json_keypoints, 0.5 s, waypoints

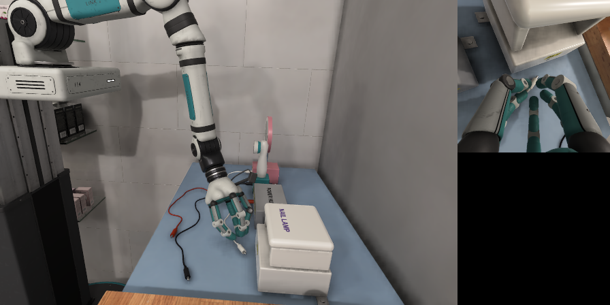R 613 -150 45, 41 -48 -78, -90 -37 -24, 24, tips 0 -20 146, 19 -6 146, 12 16 147, -12 16 147, -19 -6 147. Base. Camera 610 -741 467, -4 95 -32, 100 6 4
{"arm": {"points": [564.4, -91.9, 138.1, 632.7, -141.7, 50.2, 593.5, -157.9, 39.8], "thumb": [0.0, -19.7, 146.4], "index": [19.3, -6.2, 146.4], "middle": [11.6, 16.1, 146.9], "ring": [-11.6, 16.3, 146.7], "little": [-18.8, -6.1, 146.5]}, "base": [0.0, 0.0, 0.000]}

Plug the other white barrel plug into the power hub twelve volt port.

{"arm": {"points": [570.0, -106.5, 116.5, 639.3, -155.2, 29.4, 604.5, -169.0, 18.1], "thumb": [0.0, -16.7, 146.4], "index": [16.8, -5.7, 146.4], "middle": [9.6, 12.6, 146.9], "ring": [-9.6, 13.3, 146.7], "little": [-15.3, -5.1, 146.5]}, "base": [-0.1, 0.0, 0.000]}
